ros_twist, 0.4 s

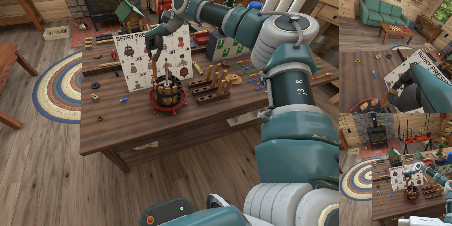R 676 -120 266, -18 18 -97, 69 72 0, 1, tips 15 35 124, 16 57 126, 7 45 63, -10 43 56, -22 42 50. Base. Camera 124 -25 629, 55 -17 -82, -29 -96 0

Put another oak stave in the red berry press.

twist: {linear: {x: 0.000, y: -0.002, z: -0.027}, angular: {x: 0.00, y: 0.00, z: 0.00}}
gripper: {position: 0.000}
thumb: {thumb_x: 0.000, thumb_y: 0.000, thumb_z: 0.000}
index: {index_x: 0.000, index_y: 0.000, index_z: 0.000}
middle: {middle_x: 0.000, middle_y: 0.000, middle_z: 0.000}
ring: {ring_x: 0.000, ring_y: 0.000, ring_z: 0.000}
little: {little_x: 0.000, little_y: 0.000, little_z: 0.000}
cmd_vel: {linear: {x: 0.000, y: 0.000}, angular: {z: 0.000}}
